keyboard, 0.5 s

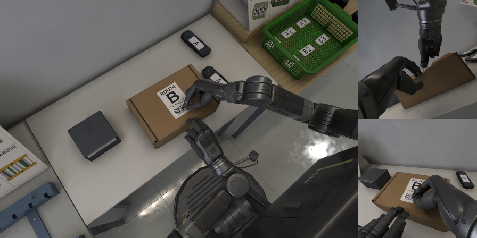R 68 705 309, -56 75 -34, -56 -4 83, 0, tips 15 41 124, 23 50 125, 6 50 125, -10 41 60, -22 40 55. L 84 731 244, -47 58 66, 35 81 -46, 19, tips 15 -30 124, 24 -62 125, 7 -65 125, -10 -40 66, -22 -39 60. Base. Camera 812, 5 94 35, 100 -5 0

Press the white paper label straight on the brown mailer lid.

R> d63 r43 w48 z69 thumb 0 -40 2 index 1 42 2 middle 1 42 0 ring 0 -2 6 little -1 0 3 L> a13 r23 s41 e5 z20 thumb 0 16 -1 index 0 -22 1 middle -2 -23 8
